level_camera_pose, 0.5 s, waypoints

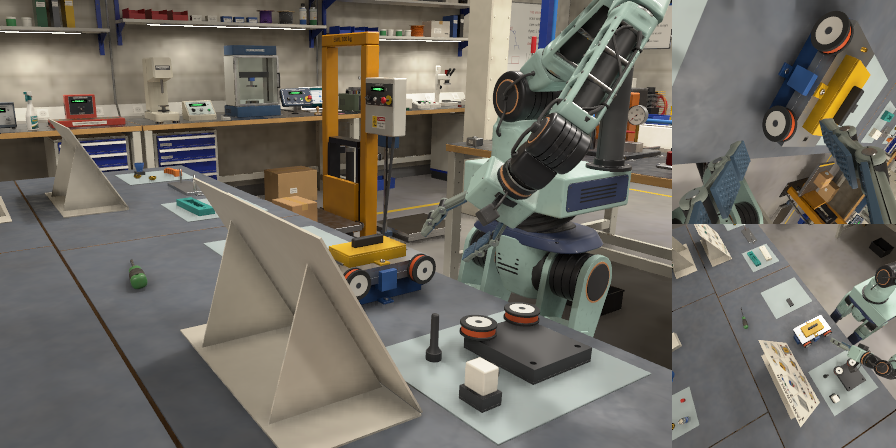R 203 301 1026, -39 68 62, -85 -53 4, 77. Base. Camera 442, 0 26 97, 100 0 0
R551575507461568562415447504077 B500500500

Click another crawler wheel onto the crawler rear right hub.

R553575496462570560456429555077
